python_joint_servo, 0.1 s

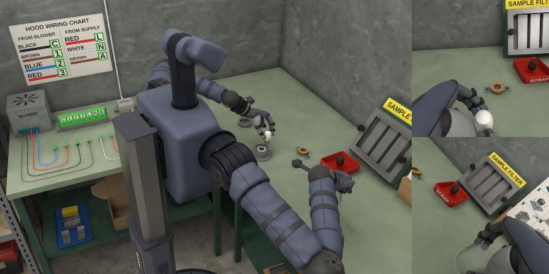R joints 10 71 -23 136 34 -59 47, 452 -263 987, 19 4 -98, 96 20 19, 40, tips 16 18 124, 24 73 125, 7 73 125, -10 43 56, -22 42 51. L joints 70 65 -93 122 35 -39 97, 503 163 965, 6 -54 -84, -99 -11 0, 24, tips 16 -26 124, 23 -65 125, 6 -65 125, -9 -41 58, -21 -40 53. Torso joints 750. Base. Camera -384 -891 1911, 40 71 -57, 86 -51 -3
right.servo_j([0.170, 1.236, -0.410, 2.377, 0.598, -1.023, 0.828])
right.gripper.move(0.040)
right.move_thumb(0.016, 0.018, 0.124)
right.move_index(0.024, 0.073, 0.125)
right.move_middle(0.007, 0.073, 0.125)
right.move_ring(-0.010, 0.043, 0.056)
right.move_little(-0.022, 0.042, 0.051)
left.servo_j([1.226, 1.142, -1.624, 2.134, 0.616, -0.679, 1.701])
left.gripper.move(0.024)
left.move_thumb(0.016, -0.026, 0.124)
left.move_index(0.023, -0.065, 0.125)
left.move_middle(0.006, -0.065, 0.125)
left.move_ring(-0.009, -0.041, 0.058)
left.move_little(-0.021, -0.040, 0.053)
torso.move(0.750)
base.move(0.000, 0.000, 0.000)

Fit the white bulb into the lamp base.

right.servo_j([0.171, 1.235, -0.410, 2.375, 0.598, -1.024, 0.826])
right.gripper.move(0.026)
right.move_thumb(0.017, 0.040, 0.119)
right.move_index(0.023, 0.062, 0.123)
right.move_middle(0.006, 0.062, 0.122)
left.servo_j([1.191, 1.194, -1.639, 2.152, 0.597, -0.615, 1.666])
left.gripper.move(0.009)
left.move_thumb(0.018, -0.053, 0.114)
left.move_index(0.022, -0.052, 0.121)
left.move_middle(0.005, -0.051, 0.119)
left.move_ring(-0.010, -0.042, 0.056)
left.move_little(-0.021, -0.041, 0.051)
